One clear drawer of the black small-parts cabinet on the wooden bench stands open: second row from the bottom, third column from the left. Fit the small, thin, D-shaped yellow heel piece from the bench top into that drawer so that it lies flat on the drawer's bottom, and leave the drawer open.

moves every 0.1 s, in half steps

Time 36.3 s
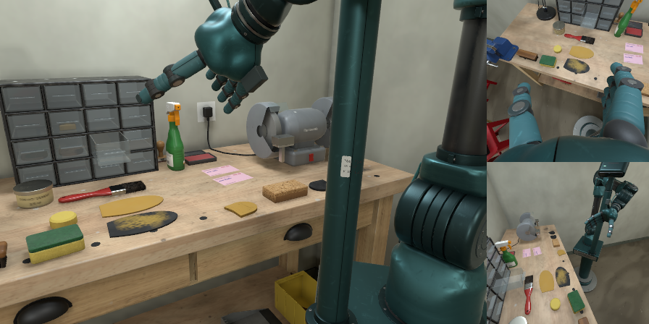C519 R482517386438561550565503576126t500424645i535574647m512574647r488574647l465574647

hold
R502502496500496498500
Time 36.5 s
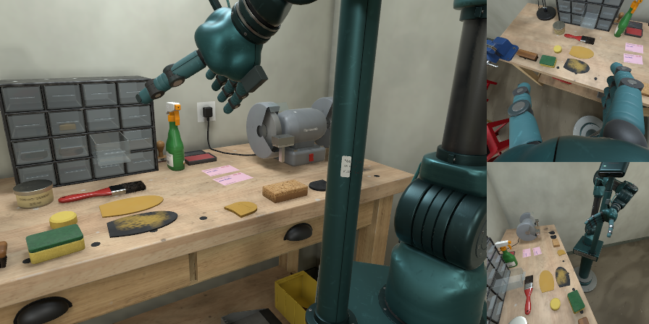C519 R482517386438561550565503576126t500424645i535574647m512574647r488574647l465574647

R503504490503492494500
R510508477505482486500
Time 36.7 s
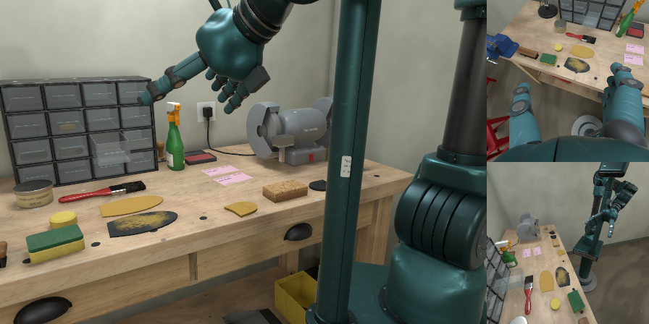C519 R482518385438562548562501578126t500424645i535574647m512574647r488574647l465574647

R516514459510470479500
R526522442513456469500
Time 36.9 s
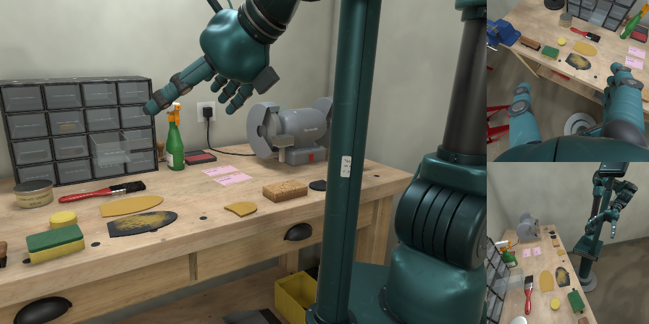C519 R484519381438565544552493585126t500424645i535574647m512574647r488574647l465574647

R533530425518442461500
R542530416522430460500
